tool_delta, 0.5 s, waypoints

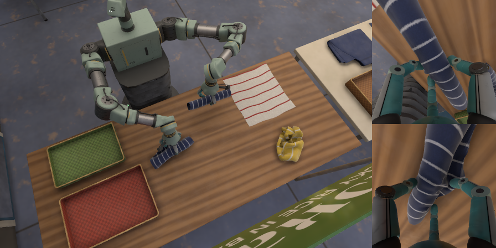R -66 1168 336, 7 98 -17, -41 18 90, 74, tips 0 -46 147, 39 22 146, -38 22 146. L 132 1067 588, 1 100 -3, 41 -3 -91, 45, tips 0 39 148, 19 -18 145, -19 -18 144. Base. Camera 1203, 0 93 37, 100 -1 0

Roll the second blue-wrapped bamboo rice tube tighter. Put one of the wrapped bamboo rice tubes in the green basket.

R500545492500500500499t500501500i501500500m499500500 L500500499500500500486t500480494i492511495m508512495 B500500500
